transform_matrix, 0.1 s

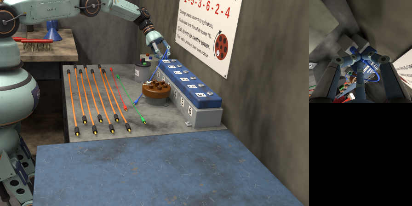R 713 196 107, 38 -60 -70, 28 -65 71, 6, tips 0 -9 145, 12 5 145, -11 5 146. Base. Camera 192 -1217 552, 30 86 -42, 95 -29 8
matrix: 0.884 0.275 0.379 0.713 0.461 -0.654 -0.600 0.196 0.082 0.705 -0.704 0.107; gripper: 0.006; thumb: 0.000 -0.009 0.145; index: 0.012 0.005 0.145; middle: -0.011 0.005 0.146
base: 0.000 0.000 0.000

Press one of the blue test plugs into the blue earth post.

matrix: 0.884 0.276 0.378 0.713 0.461 -0.653 -0.600 0.195 0.081 0.705 -0.705 0.106; gripper: 0.000; thumb: 0.000 -0.008 0.145; index: 0.003 0.003 0.140; middle: 0.000 0.003 0.141
